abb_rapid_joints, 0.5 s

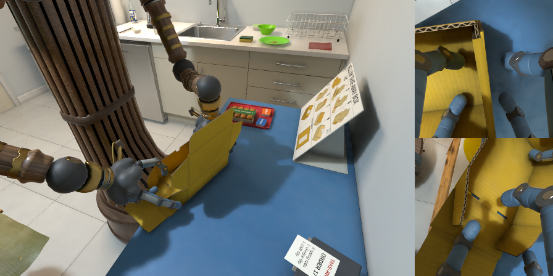R joints 93 82 -138 114 119 -23 8, 440 -347 835, 29 64 -71, 91 -41 0, 195, tips 0 -111 178, 45 0 179, 0 109 179, -19 -1 179. L joints -7 23 -42 92 12 -110 -19, 546 -106 810, 2 6 -100, -35 94 5, 79, tips 0 45 179, 46 -3 180, -1 -53 180, -46 0 179. Torso joints 423. Base. Camera 802 -721 1408, -33 71 -62, 92 39 -3
T_ROB_R: MoveAbsJ [93.5,82.0,-137.8,114.4,119.0,-23.4,8.3], vmax, fine, tool0;
T_ROB_R: g_MoveTo 195.4;
T_ROB_R: Set_thumb [0.0,-110.9,178.0];
T_ROB_R: Set_index [44.8,0.0,178.8];
T_ROB_R: Set_middle [0.2,109.3,178.8];
T_ROB_R: Set_ring [-19.4,-1.2,179.1];
T_ROB_L: MoveAbsJ [-6.6,22.7,-42.2,92.2,12.4,-110.3,-19.1], vmax, fine, tool0;
T_ROB_L: g_MoveTo 78.8;
T_ROB_L: Set_thumb [0.0,45.4,178.5];
T_ROB_L: Set_index [45.7,-3.3,179.8];
T_ROB_L: Set_middle [-0.7,-53.0,180.4];
T_ROB_L: Set_ring [-46.1,-0.1,179.0];
Set_torso [422.8];
Set_base [0.0,0.0,0.0];

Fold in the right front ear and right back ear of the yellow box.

T_ROB_R: MoveAbsJ [93.5,82.0,-137.8,114.3,118.9,-23.4,8.3], vmax, fine, tool0;
T_ROB_R: g_MoveTo 181.1;
T_ROB_R: Set_thumb [0.0,-93.4,181.5];
T_ROB_R: Set_index [45.6,0.0,178.7];
T_ROB_R: Set_middle [0.2,100.3,180.8];
T_ROB_R: Set_ring [-19.9,-0.6,178.9];
T_ROB_L: MoveAbsJ [-6.5,22.7,-42.2,92.3,12.2,-110.4,-19.1], vmax, fine, tool0;
T_ROB_L: g_MoveTo 72.3;
T_ROB_L: Set_thumb [0.0,45.7,178.6];
T_ROB_L: Set_index [45.8,-0.8,178.9];
T_ROB_L: Set_middle [0.3,-46.7,178.9];
T_ROB_L: Set_ring [-46.0,0.1,179.0];
Set_base [-0.3,0.0,0.0];
